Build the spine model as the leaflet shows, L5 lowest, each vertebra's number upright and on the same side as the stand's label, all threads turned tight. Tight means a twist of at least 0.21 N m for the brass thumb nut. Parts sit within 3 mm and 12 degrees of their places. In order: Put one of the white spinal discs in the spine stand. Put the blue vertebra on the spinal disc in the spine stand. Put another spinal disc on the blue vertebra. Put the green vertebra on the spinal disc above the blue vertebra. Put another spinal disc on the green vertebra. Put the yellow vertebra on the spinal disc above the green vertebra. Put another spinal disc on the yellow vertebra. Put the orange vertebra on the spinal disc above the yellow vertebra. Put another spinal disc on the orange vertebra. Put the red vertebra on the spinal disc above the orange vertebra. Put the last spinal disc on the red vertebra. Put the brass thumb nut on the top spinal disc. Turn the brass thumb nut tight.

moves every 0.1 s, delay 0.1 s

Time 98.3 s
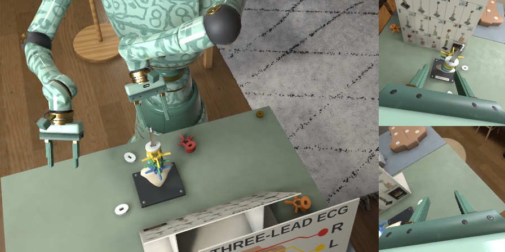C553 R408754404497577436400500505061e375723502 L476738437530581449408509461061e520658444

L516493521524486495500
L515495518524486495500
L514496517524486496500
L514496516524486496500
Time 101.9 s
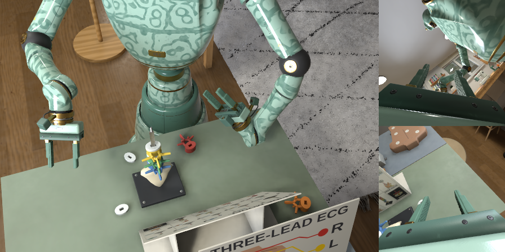C553 R408754404497577436400500505061e376723502 L516744466432429516444565552061e579717474

L505507492522484496500e514499514
L506508492522484496500e514497513
L506508491522484496500
L506507491522484495500
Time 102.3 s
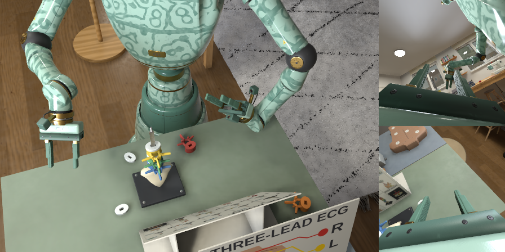C553 R408754404497577436400500505061e376723502 L518747463429434477435550556061e584716479

L505507490522484495500e514491508
L506507491522485496500e514491509
L506507491522485496500e513491509
L506507491523485496500e514489509
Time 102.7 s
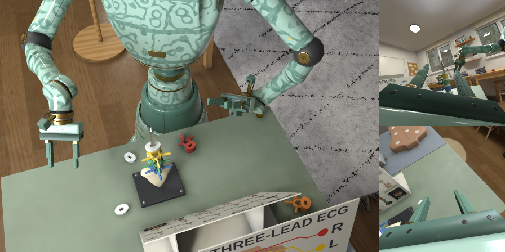C553 R408754404497577436400500505061e376723502 L520750459433448447426538555061e588713481

L506507491523486496500e513488507
L507507491523486496500e513488508
L507507491523486496500e512488508
L506507491524486496500
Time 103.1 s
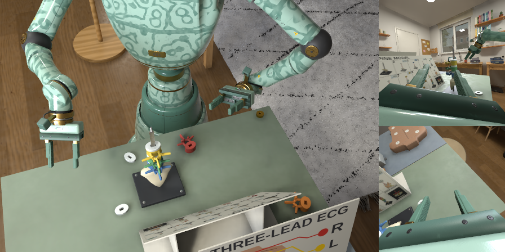C553 R408754404497577436400500505061e376723502 L523753455445474421417525550061e594709485

L506507491524486496500
L507507491524486497500
L507507491525487497500
L508507490525487497500
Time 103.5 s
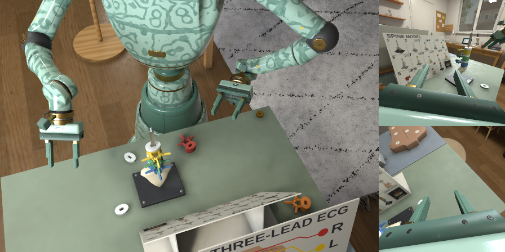C553 R408754404497577436400500505061e376723502 L526756451462507408409514539061e597703486

L508508490525487497500
L509509489525486498500
L510509488525486499500
L512510486526487499500
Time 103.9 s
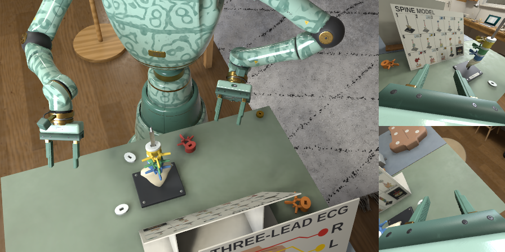C553 R408754404497577436400500505061e376723502 L529760446482545413403505522061e599696483

L513511484525488499500e500480489
L514511481521489499500e501482490
L514511480515492500500e500486493
L514509481508496500500e502491499
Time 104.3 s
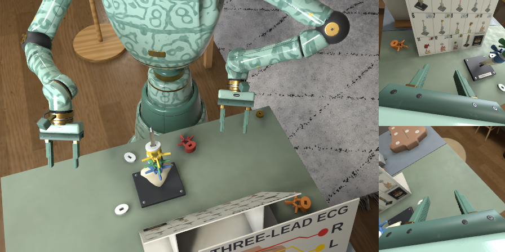C553 R408754404497577436400500505061e376723502 L534764439495571429400501508061e599689479

L512507484503498500500
L508505489
L504503494
hold
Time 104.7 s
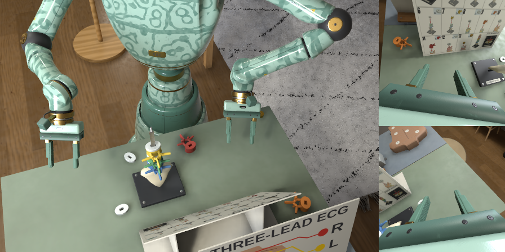C553 R408754404497577436400500505061e376723502 L538767433497574433400500505061e600687479

hold
hold
R500502500e497499498 L500502501e502505504
R500510500501500500500e491499496 L500509500501500500500e504518510
R500519501e487504494 L500518500e505530514
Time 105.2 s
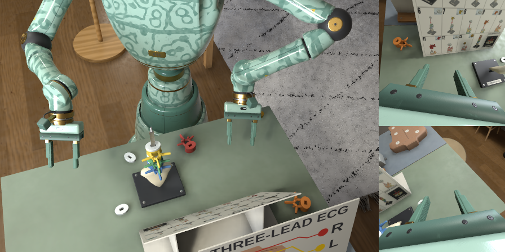C553 R408754404497577436400500505061e374723501 L538768433497574433400500505061e601691481

R500525501e487510494 L500525501e504536513
R500528500e489513495 L500527500e503537512
R499524500e490513495 L500524500e502532509
R500520500e491513494 L500520501e502528508
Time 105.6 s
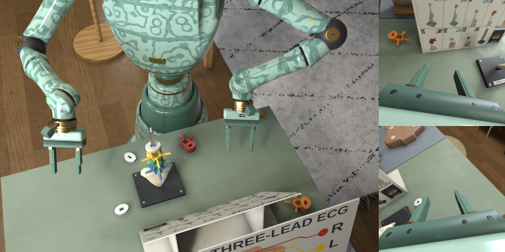C553 R408764404497577437400500505061e370727499 L538777432497575434400500505061e602702485

R500517501e491513494 L500517501e503527508
R500512501e490512493 L500513500e504524508
R500504500e492503495 Le503516507
R500499500e496498497 L500500500499500500500
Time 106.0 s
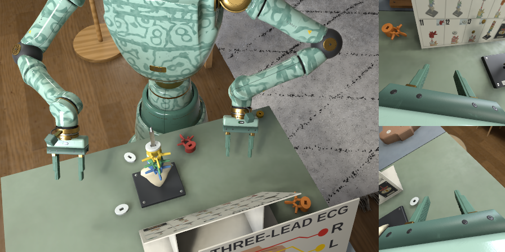C553 R407772404497577437400500505061e365732496 L539785432497575434400500505061e603715489

Re499497500
R500501501500500500500
hold
hold
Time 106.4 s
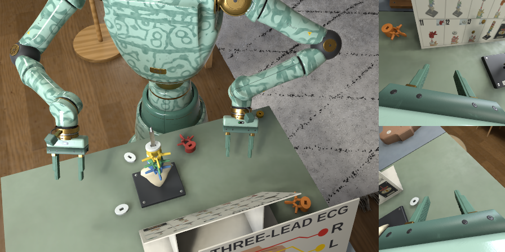C553 R408771404497577436400500505061e365732496 L539785433497574433400501505061e603715489

R500500501 L498498498499502500500
L495493494497505499500
L491487488494510497500
L486480482490516495500e501500502
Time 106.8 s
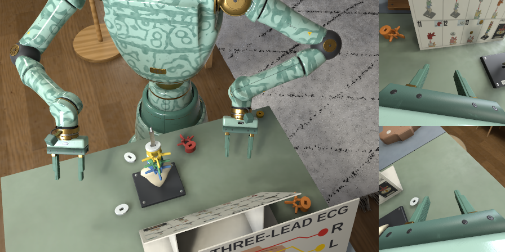C553 R408771404497577436400500505061e365732496 L538784431495573432400501508061e603715489

L482473477485521493500e501500504
L478465475481526490500e502499504
L474456474477530486500e502497502
L472449474472532482500e502497502
